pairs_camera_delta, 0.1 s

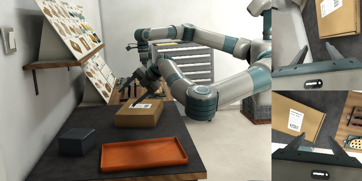R 57 -56 1743, 8 97 22, 1 -22 97, 100. L -36 30 1435, -62 57 54, 70 72 4, 80. Base. Camera 519, -8 -97 -23

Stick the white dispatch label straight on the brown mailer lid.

done
